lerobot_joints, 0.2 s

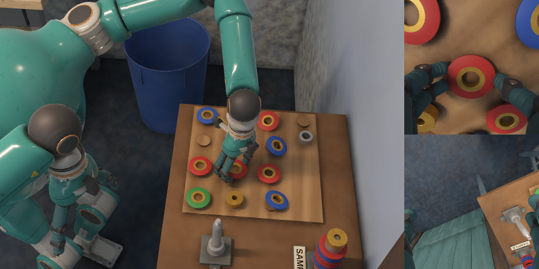R joints 154 80 -83 110 129 -105 -22, 393 -194 299, 0 0 -100, 0 100 0, 126, tips 0 -75 146, 12 74 147, -12 74 147. L joints 130 68 -105 104 -75 70 126, 521 187 28, 0 -2 -100, 36 93 -2, 50, tips 0 33 145, 12 -34 147, -12 -33 146. Torso joints 358. Base. Camera 768 -486 1089, -28 54 -79, 88 47 1
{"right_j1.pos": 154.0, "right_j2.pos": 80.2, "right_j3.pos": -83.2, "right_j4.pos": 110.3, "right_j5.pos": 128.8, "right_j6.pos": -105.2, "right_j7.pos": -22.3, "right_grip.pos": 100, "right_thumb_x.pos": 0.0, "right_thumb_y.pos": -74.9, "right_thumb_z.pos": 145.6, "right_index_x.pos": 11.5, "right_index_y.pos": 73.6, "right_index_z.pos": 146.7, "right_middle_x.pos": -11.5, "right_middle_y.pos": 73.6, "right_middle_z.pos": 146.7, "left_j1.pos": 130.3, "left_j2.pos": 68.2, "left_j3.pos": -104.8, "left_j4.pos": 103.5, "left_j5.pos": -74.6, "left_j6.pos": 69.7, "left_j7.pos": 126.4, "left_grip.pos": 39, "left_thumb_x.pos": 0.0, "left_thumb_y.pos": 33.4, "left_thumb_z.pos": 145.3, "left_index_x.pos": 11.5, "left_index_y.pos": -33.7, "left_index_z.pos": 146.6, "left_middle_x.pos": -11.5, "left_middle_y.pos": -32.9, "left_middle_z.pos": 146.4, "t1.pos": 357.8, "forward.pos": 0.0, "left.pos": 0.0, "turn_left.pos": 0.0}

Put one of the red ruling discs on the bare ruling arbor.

{"right_j1.pos": 154.0, "right_j2.pos": 80.2, "right_j3.pos": -83.2, "right_j4.pos": 110.4, "right_j5.pos": 128.8, "right_j6.pos": -105.2, "right_j7.pos": -22.3, "right_grip.pos": 100, "right_thumb_x.pos": 0.0, "right_thumb_y.pos": -74.9, "right_thumb_z.pos": 145.6, "right_index_x.pos": 11.5, "right_index_y.pos": 73.6, "right_index_z.pos": 146.8, "right_middle_x.pos": -11.5, "right_middle_y.pos": 73.6, "right_middle_z.pos": 146.8, "left_j1.pos": 131.8, "left_j2.pos": 68.3, "left_j3.pos": -103.8, "left_j4.pos": 103.2, "left_j5.pos": -73.2, "left_j6.pos": 71.7, "left_j7.pos": 126.4, "left_grip.pos": 28, "left_thumb_x.pos": 0.0, "left_thumb_y.pos": 19.8, "left_thumb_z.pos": 142.2, "left_index_x.pos": 11.5, "left_index_y.pos": -22.9, "left_index_z.pos": 144.7, "left_middle_x.pos": -11.5, "left_middle_y.pos": -22.0, "left_middle_z.pos": 144.4, "t1.pos": 357.9, "forward.pos": -0.1, "left.pos": 0.1, "turn_left.pos": 0.0}
